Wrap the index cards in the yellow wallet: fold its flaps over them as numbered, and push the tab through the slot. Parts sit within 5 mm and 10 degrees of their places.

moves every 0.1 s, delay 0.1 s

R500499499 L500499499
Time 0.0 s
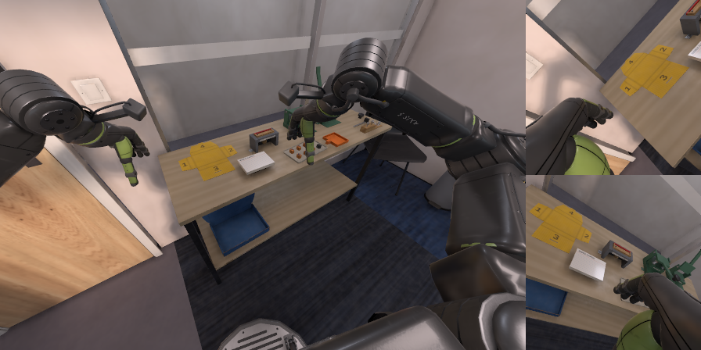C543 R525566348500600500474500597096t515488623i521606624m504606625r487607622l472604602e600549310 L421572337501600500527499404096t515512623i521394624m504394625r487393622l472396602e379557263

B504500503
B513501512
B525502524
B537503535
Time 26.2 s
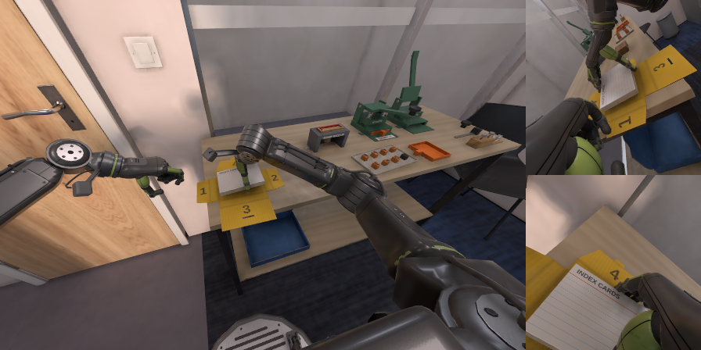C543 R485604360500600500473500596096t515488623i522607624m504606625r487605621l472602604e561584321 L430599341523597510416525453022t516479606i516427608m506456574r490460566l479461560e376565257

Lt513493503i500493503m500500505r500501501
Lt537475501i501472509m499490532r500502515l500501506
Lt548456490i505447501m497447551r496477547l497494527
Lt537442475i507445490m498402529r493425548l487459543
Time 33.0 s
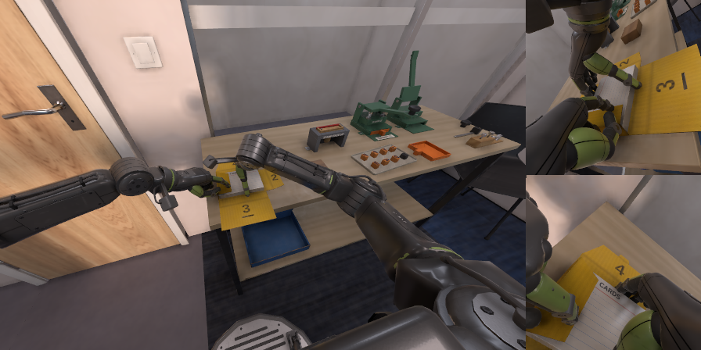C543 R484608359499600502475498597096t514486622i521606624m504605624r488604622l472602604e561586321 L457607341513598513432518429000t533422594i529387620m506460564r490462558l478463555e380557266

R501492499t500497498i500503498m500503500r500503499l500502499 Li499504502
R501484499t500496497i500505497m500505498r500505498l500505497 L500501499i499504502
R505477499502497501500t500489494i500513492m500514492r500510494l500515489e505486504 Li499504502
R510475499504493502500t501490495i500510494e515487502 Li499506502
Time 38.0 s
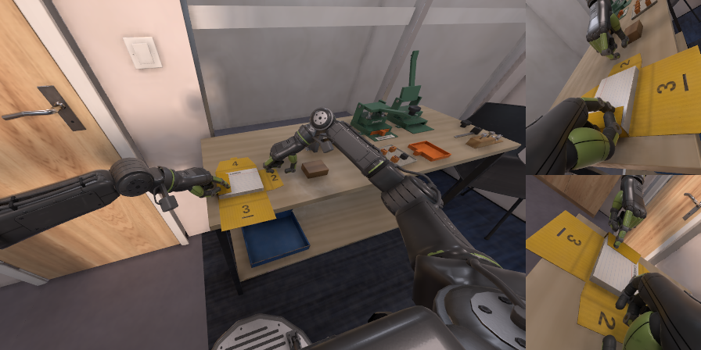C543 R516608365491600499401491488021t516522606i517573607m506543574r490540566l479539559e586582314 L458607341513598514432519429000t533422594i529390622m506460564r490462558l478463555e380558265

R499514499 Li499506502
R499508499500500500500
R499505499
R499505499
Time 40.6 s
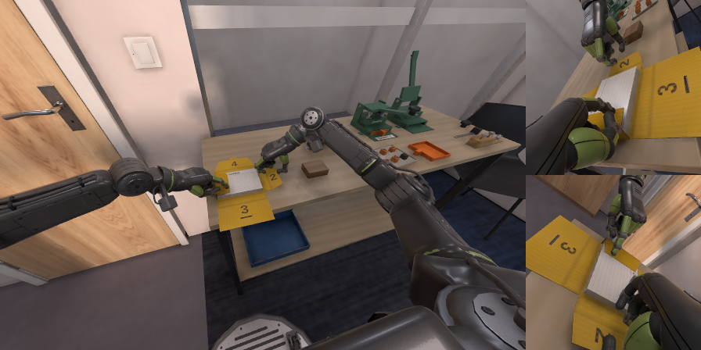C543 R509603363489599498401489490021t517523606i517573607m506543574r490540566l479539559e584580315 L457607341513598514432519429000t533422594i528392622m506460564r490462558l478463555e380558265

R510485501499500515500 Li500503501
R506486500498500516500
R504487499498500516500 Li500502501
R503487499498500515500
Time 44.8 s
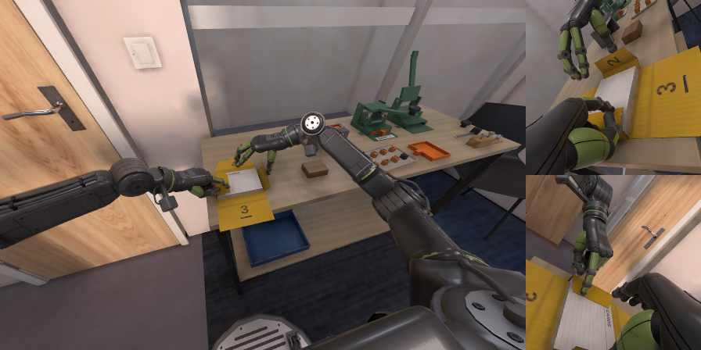C543 R491594361467594500406467501091t515493625i520598626m504601625r487601621l473597606e578582318 L457607341513598514432519429000t533422594i528390621m506460564r490462558l478463555e380558265

R471505504500502486500 L498502499
R476509503500501488500t500501500 L497501498i500504502
R482511502500501490500 L496500498i500505502
R488513500501500492500 L496500498i499505502
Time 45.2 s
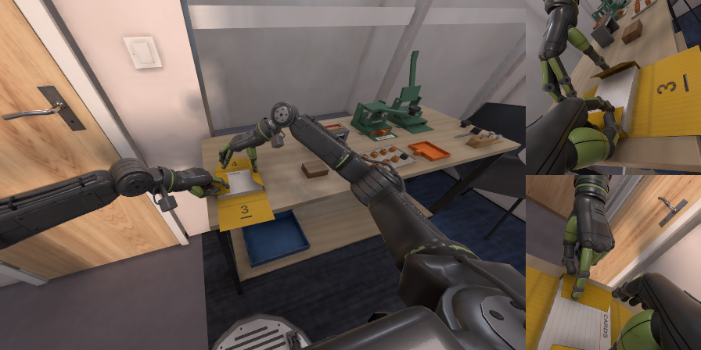C543 R480597363487599500401487504091t516494625i520598626m504601625r487601621l473597606e565577323 L457607340513598513432519429000t533422594i529389621m506460564r490462558l478463555e380558265

R493513499501500493500t499500499 L496500498
R497512500500500493500 Li499505502
R500509500500500494500
hold
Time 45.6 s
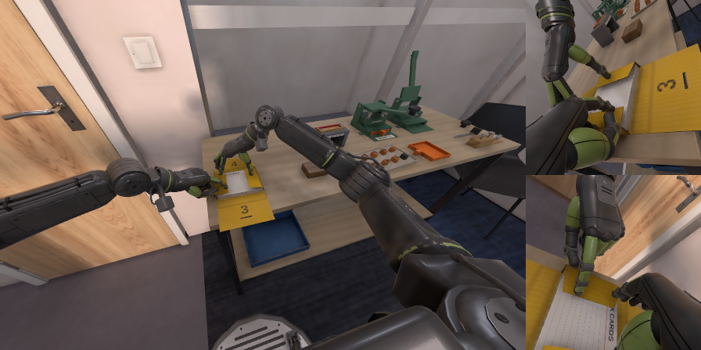C543 R478603364500600500400500505092t516493624i520599626m504601625r487601621l473598606e560576324 L456607340513598513432518429000t533422594i529389621m506460564r490462558l478463555e380558264

Ri501505498 Li499506502
Rt498501501i501505498
Ri501506498
R501502499i501506497 L498496497i499505502
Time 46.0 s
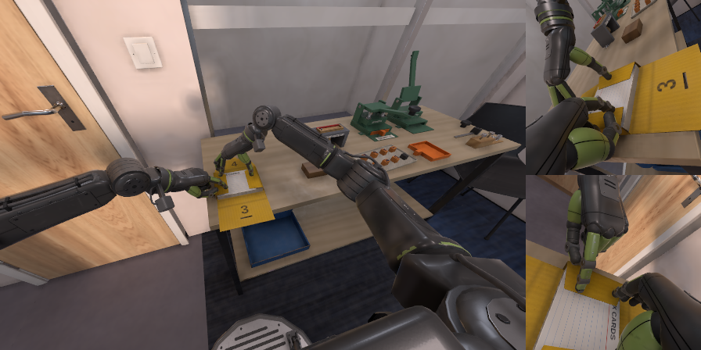C543 R478603364500600500400500505092t516493624i521599626m504601625r487601621l473598606e560576324 L456607340513598513432518429000t533422594i529390621m506460564r490462558l478463555e380557264

Ri501506497 L496486492499500501500
R501503500i500505498m500499500 L498482482501501499500i499504502
Rt499507501i500501500m500498500 L504488469504501496500i500498500
Rt500513502i500497501m500496501 L510499458506501494500i501496498
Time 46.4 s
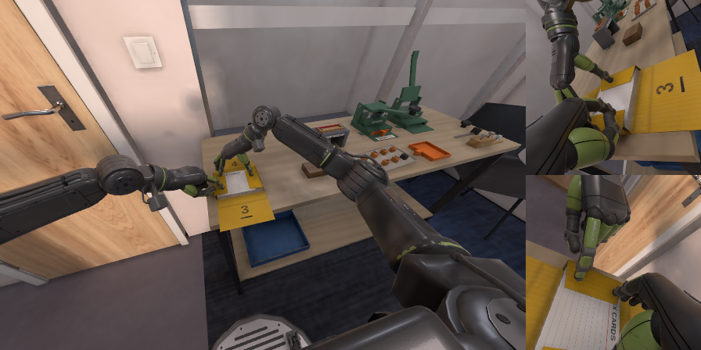C543 R477603364500600500400500505093t516493624i521601626m504601625r487601621l473598606e560576324 L455602335514598515431520430000t533422594i528395623m506460564r490462558l478463555e376556258

Rt500517503i500494502m500496501 L514507453508502492500
Rt500513502i500495501 L516511452509502491500
Rt500507501i500497501m500500499 L518512451509501491500
Rt499500500i500499500m500501500 L517517458508501491500i500499500
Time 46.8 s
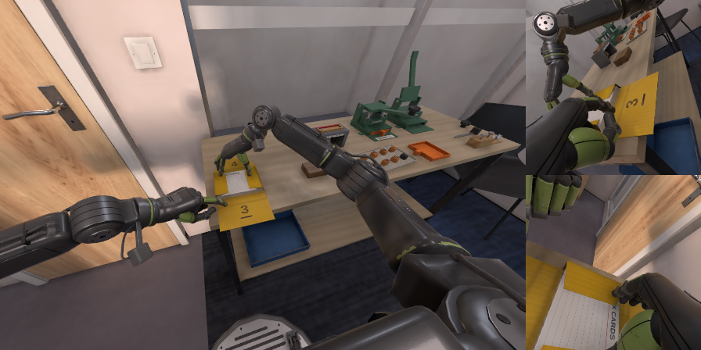C543 R477602364500600500400500505080t516503626i521599626m504597626r487601621l473598606e560575325 L461605314526593526433537435000t533422594i529391621m506460564r490462558l478463555e370566242

R502504499t499497500i499500500m500502500 L513527470507500492500
Rt500496499i500501499m500502500 L509533485505499495500
L505531498503499497500
Rt500501500i500501500m501500500 L501519507502498499500
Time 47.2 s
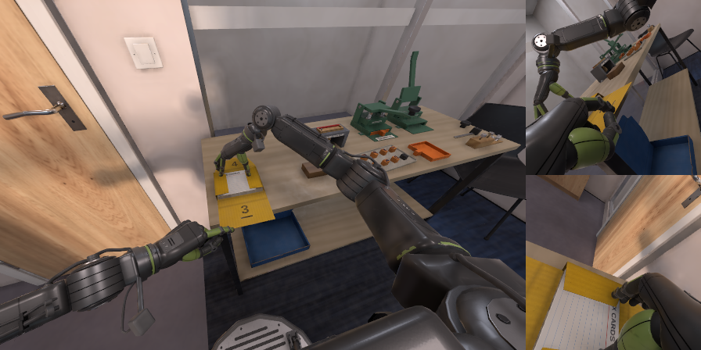C543 R477603364500600500400500505081t515501626i521597627m504599626r487601621l473598605e560576325 L467617304535587534438549439000t533422594i529390621m506460564r490462558l478463555e371580233

Rt500504500i500499500m500499500 L499501510500498500500
Rt500501500i500501500 L498485509499497502500
Rt500498500i500501500m500499500 L499474507497495503500e498486513
Rt500496500i500501500m500501500 L499467509496491504500e499484519
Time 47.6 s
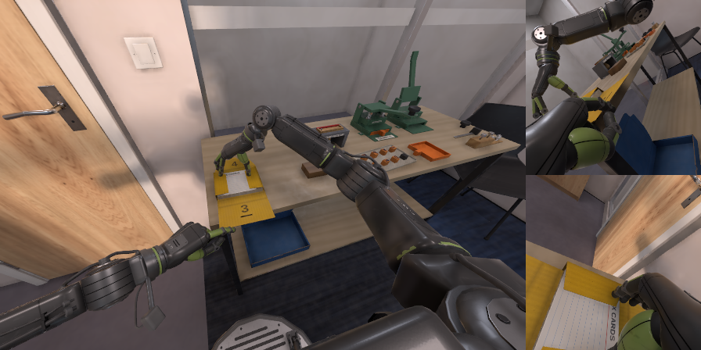C543 R477602364500600500400500505081t515502626i521598626m504598625r487601621l473598605e560576325 L466616307533588535440548436000t533422594i530391621m506460564r490462558l478463555e371578237

Rt500495499i500502499 L499462513494488505500i498499500
Rt500497499i500501500 L498461517493486505500i498499500
Rt501502500i500498500m500499500 L498464522493484505500i498499500
L498471526493484504500
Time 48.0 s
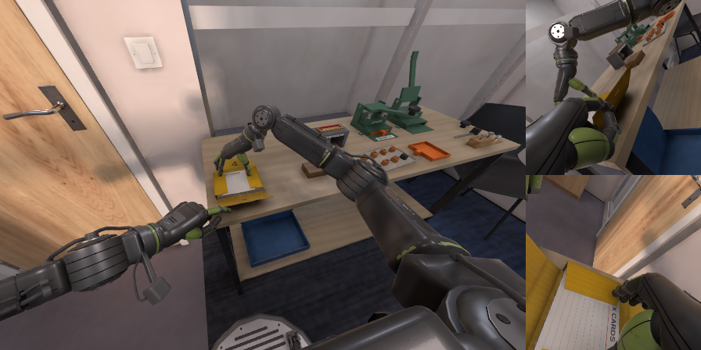C543 R477603364500600500400500504084t515500626i521600626m504599625r487601621l473599605e560576325 L465600314521592532450538422000t533422594i529390622m506460564r490462558l478463555e374571250

Rt501500500i500499500 L497479529493486504500i499499499
Rt500498500m500501500 L496486529494488504500
Rt500496499i500501500 L496492527495492503500
Rt500495499 L495497524496495502500
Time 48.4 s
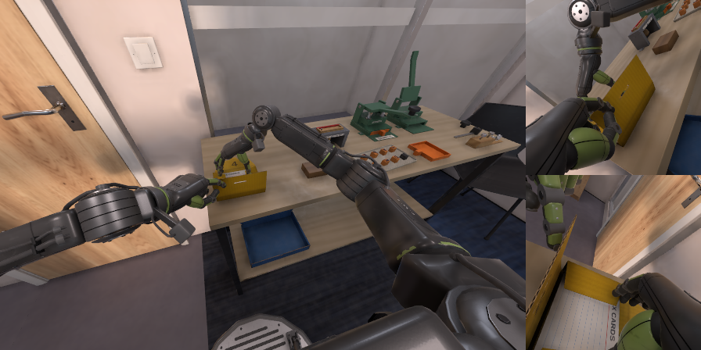C543 R477602364500600500400500504083t515501626i521600626m504599625r487601621l473599605e560575325 L463593326510596525465527410000t533422594i528390621m506460564r490462558l478463555e380566264

Rm500501500 L495500520496498501500
R503501499t500495499 L496502516498499501500
R503497499 L497503511e501498502
R502492500 L499504507500500500500i500499500
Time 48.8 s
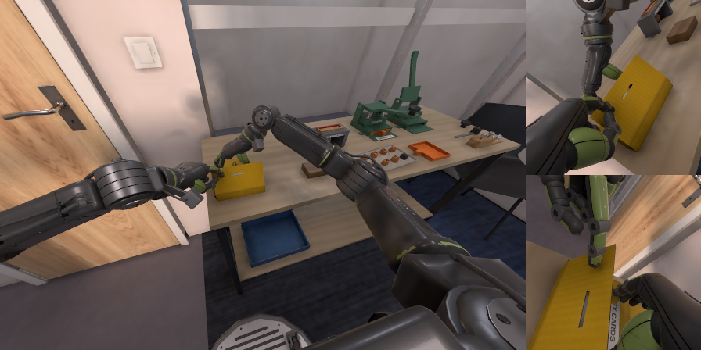C543 R478603364501600500400500504087t515498625i521601626m504600625r487601621l473599605e560575324 L461593334507597521467522408000t533422594i528390621m506460564r490462558l478463555e382565266

R501487501t500497500 L499505505
R500486503 L500508501
R498486507 L500510499499500501500
R496486514500502500500t500499500m500501500 L501511499498500501500i500501500
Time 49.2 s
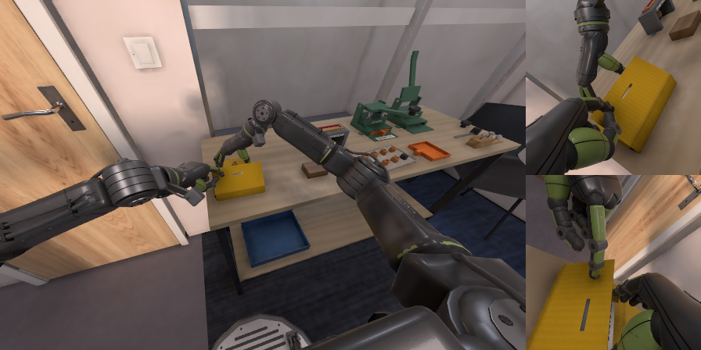C543 R478598365500600500400500505091t515494625i521601626m504600625r487601621l473599605e558572325 L460596336507597521467522408000t533422594i529388621m506460564r490462558l478463555e382566266

R495486523500505500500 L501512499497500501500i500502501
R495488528500509500500e483482504 L501513498
R496490526500513500500 L500512498498500501500i500503501
R497492523501515500500 L500510499498500501500
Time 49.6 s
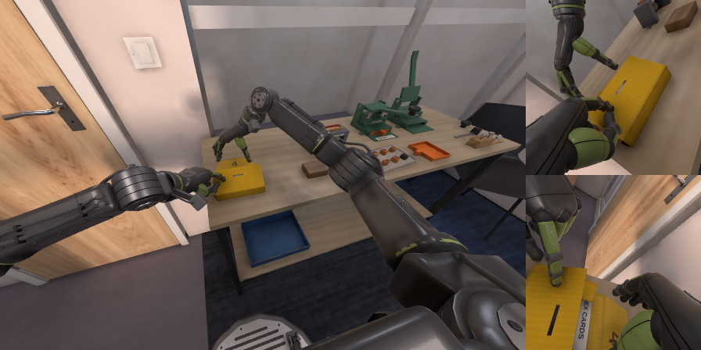C543 R476593375500600499401500515092t515493625i521601626m504600625r487601621l473599605e552566327 L460602335506598518467519408000t533422594i529388621m506460564r490462558l478463555e383569266

R498495519501516500500 L501508499i500504501
R499497512500513500500 L501505499
R500498505
R501499501501502500500
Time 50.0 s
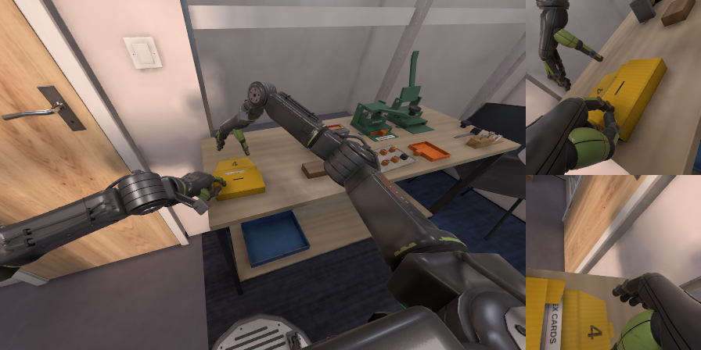C543 R475591383500600499406500534093t515493625i521601626m504600625r487601621l473599605e549564327 L460605335506598517467518407000t533422594i529389621m506460564r490462558l478463555e383570266

R501499499 Li500503502
Li500504502
R501502495
R502508488 Li500503501
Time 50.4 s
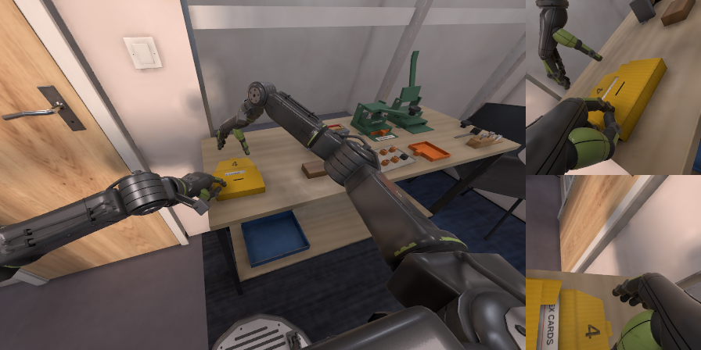C543 R475592382500600500406500535093t515493625i521601626m504600625r487601621l473599605e551564327 L460605335506598517467518407000t533422594i529390622m506460564r490462558l478463555e383570266

R504514483
R506518481 Li500503501
R505519483
R502517490
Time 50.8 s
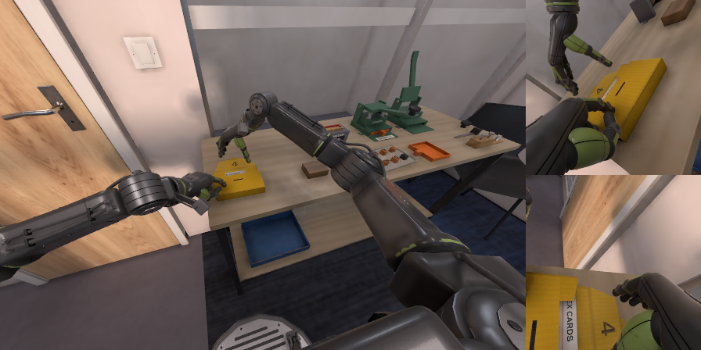C543 R476599376500600500406500535093t515493625i521601626m504600625r487601621l473599605e558571325 L460605335506598517467518407000t533422594i529390622m506460564r490462558l478463555e383570266

R501512496 L500500499
R502505499
R504501500 Li500502500
R505499500
